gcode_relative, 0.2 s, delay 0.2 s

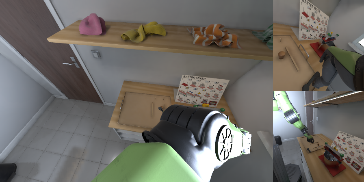R 121 -448 124, 0 -4 -100, -37 -93 4, 23, tips 16 20 106, 17 74 107, 6 44 74, -10 40 66. Base. Head -41 53. Camera 106 -49 873, 46 -40 -80, -65 -76 0

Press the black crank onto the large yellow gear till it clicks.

G91 G1 X0.1 Y11.6 Z-10.5 A0.8 B0.1 C-4.3 S23.0
